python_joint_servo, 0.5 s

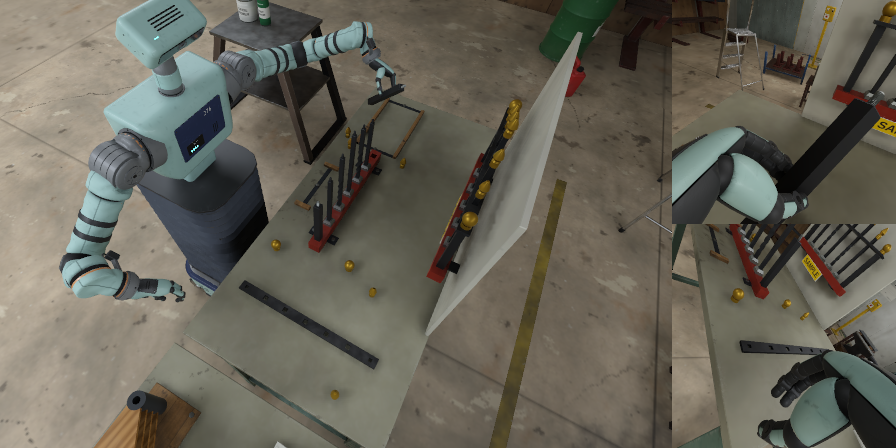R joints -5 45 46 128 129 -128 22, 300 -421 143, 0 0 -100, 82 57 0, 24, tips 13 21 104, 20 57 105, 5 58 105. L joints 11 72 25 100 108 -88 97, 485 464 261, 35 -71 -61, -73 -61 29, 15, tips 13 -25 104, 19 -52 105, 6 -52 105. Torso joints 265. Base. Camera 805 -524 1015, -24 49 -84, 88 48 4
right.servo_j([-0.095, 0.790, 0.798, 2.227, 2.247, -2.233, 0.390])
right.gripper.move(0.024)
right.move_thumb(0.013, 0.021, 0.104)
right.move_index(0.020, 0.057, 0.105)
right.move_middle(0.005, 0.058, 0.105)
left.servo_j([0.200, 1.258, 0.444, 1.743, 1.891, -1.539, 1.692])
left.gripper.move(0.015)
left.move_thumb(0.013, -0.025, 0.104)
left.move_index(0.019, -0.052, 0.105)
left.move_middle(0.006, -0.052, 0.105)
torso.move(0.265)
base.move(0.000, 0.000, 0.000)

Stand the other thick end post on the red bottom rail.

right.servo_j([-0.097, 0.792, 0.802, 2.229, 2.251, -2.233, 0.391])
right.move_thumb(0.014, 0.022, 0.104)
right.move_index(0.020, 0.058, 0.105)
right.move_middle(0.005, 0.057, 0.105)
left.servo_j([0.241, 0.944, 0.516, 1.653, 2.012, -1.476, 1.280])
left.gripper.move(0.000)
left.move_thumb(0.016, -0.045, 0.097)
left.move_index(0.018, -0.042, 0.101)
left.move_middle(0.005, -0.042, 0.100)
torso.move(0.264)
